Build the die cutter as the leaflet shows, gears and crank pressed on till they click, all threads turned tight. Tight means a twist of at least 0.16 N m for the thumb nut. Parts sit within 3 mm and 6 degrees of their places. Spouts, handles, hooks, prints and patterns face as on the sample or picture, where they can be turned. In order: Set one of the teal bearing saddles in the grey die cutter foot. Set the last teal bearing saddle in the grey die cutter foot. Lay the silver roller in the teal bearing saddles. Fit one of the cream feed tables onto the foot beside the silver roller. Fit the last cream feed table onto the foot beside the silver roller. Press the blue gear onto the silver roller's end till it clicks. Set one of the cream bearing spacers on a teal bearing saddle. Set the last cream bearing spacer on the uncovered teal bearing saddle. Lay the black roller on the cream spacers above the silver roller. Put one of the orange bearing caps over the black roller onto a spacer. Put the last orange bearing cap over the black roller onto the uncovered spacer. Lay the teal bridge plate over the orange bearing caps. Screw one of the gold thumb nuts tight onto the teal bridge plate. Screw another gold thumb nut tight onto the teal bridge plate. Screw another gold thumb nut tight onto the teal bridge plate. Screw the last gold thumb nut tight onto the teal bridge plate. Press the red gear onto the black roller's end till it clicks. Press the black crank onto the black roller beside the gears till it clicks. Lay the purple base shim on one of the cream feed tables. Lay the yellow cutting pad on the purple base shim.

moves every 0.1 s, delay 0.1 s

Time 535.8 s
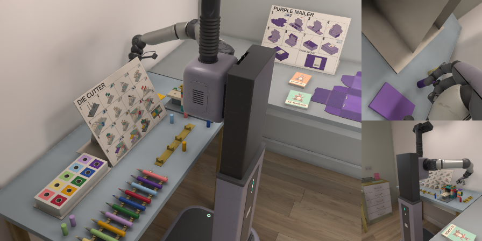C536 R442735645500600500457500410034t513507592i513572593m505537563r492534555e516666648

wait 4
R501499499
hold
R501498499
hold
R501499499
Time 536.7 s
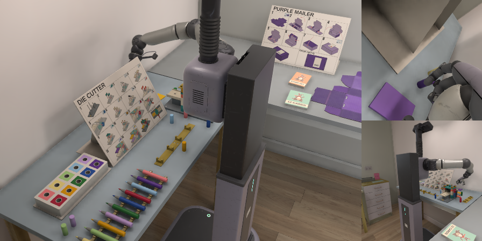C536 R442734645500600500457500410034t513507592i513572593m505537563r492534555e517666648

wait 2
R499506498500498500500
R498513498500497500500
R497523497500495500500
R496529497500495500500
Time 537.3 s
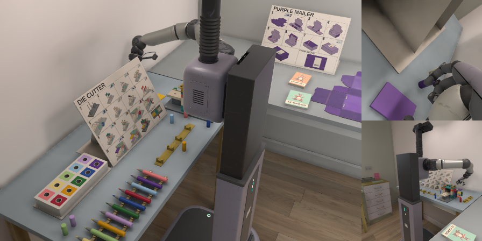C536 R443735645500600500457500410034t513507592i513572593m505537563r492534555e516667648

R497530496500496500500
R498527497500497500500
R499522498
R500518499
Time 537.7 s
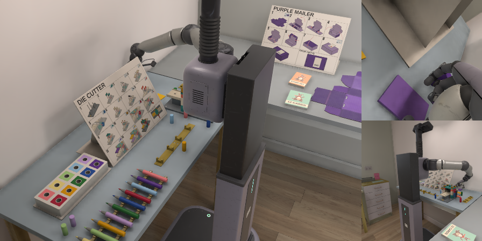C536 R441746644500600500462500407034t513507592i513572593m505537563r492534555e511672646

R500511499
R500505499
hold
Rt501500500
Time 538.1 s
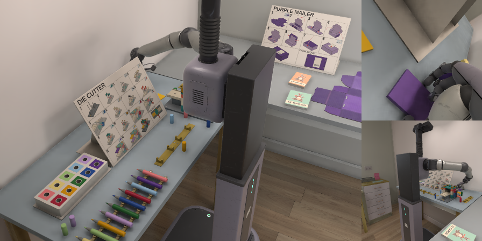C536 R441751644500600500463500407034t513507592i513572593m505537563r492534555e509675645

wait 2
R500501499t500506498i500495498
R500502499
R500502499i500495499
Ri500500501
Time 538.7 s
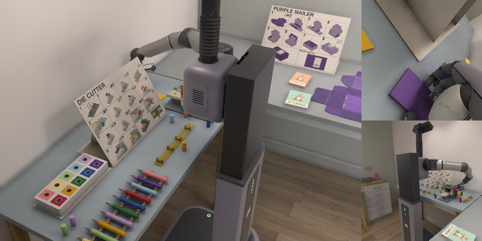C536 R441751644500600500463500407028t513512591i513568591m505537563r492534555e509675645

Rt500504499i500497500m500500498r500500499
Rt500507499i501495499m500500497r500500497
Rt500507499i501494499
Rt500507499i501493498m500500497
Rr500500498
Rm500500497r500500498
R501495499r500500498
R501485499e507494503
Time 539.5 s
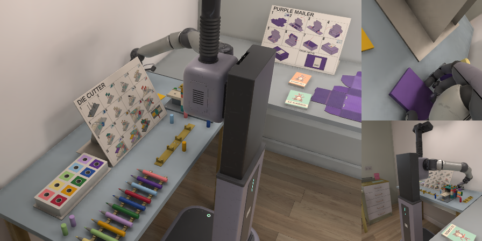C536 R441751644500600500463500407027t513513590i513568591m505537558r492534551e509675645

R507470498m500500498r500500498e518487508
R517456495501502500500t500504500i500497500m500500498r500501498
R530445492501504500500
R541439489500506500500
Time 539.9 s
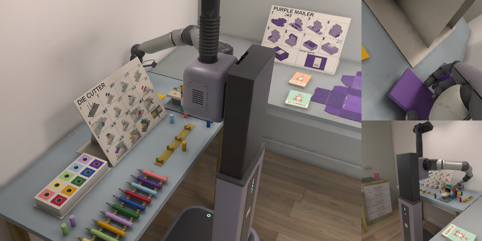C536 R442746644500600500463500407027t513513591i513568591m505537556r492534549e514671647

R547436487499507500500t501504499i500496499m500500501r500500501
R550436486499508500500
R550439486500507500500
R548445487500507500500r500500501
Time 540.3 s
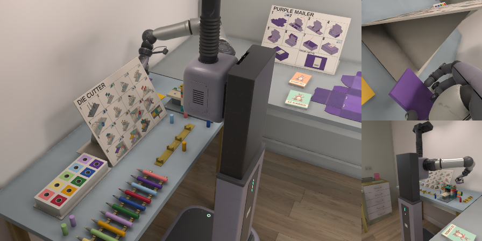C536 R457724641500600500456500410027t513513591i513568591m505537556r492535549e535662651

R543456488500505500500
R535471491499504499500t500505499i501496499
R524484493t500505499i500496499m500500499r500501499
Rt500499501i500498501m500500507r500499506
